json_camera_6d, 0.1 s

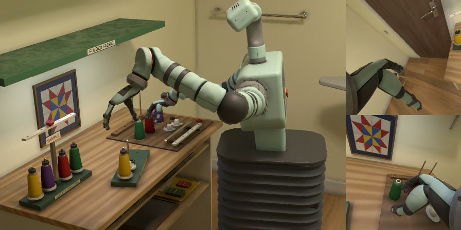R -96 19 2367, -39 92 6, -55 -29 78, 46, tips 12 10 104, 17 69 105, 3 69 105. L -154 21 1566, 3 94 35, 84 -21 50, 81, tips 13 10 103, 18 -89 104, 3 -90 105. Base. Camera 948, -3 -94 -34
{"right": {"position": [-0.096, 0.019, 2.367], "rotation": [-0.734, -0.275, -0.621, -0.554, -0.287, 0.781], "gripper": 0.046, "thumb": [0.012, 0.010, 0.104], "index": [0.017, 0.069, 0.105], "middle": [0.003, 0.069, 0.105]}, "left": {"position": [-0.154, 0.021, 1.566], "rotation": [-0.545, -0.275, 0.792, 0.838, -0.210, 0.503], "gripper": 0.081, "thumb": [0.013, 0.010, 0.103], "index": [0.018, -0.089, 0.104], "middle": [0.003, -0.090, 0.105]}, "base": [0.000, 0.000, 0.000]}

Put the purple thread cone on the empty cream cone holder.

{"right": {"position": [-0.084, 0.002, 2.406], "rotation": [-0.808, -0.318, -0.496, -0.402, -0.319, 0.858], "gripper": 0.047, "thumb": [0.012, 0.010, 0.105], "index": [0.018, 0.069, 0.106], "middle": [0.003, 0.069, 0.106]}, "left": {"position": [-0.154, 0.021, 1.566], "rotation": [-0.545, -0.275, 0.792, 0.838, -0.211, 0.503], "gripper": 0.081, "thumb": [0.013, 0.010, 0.103], "index": [0.018, -0.089, 0.104], "middle": [0.003, -0.090, 0.105]}, "base": [0.000, 0.000, 0.000]}
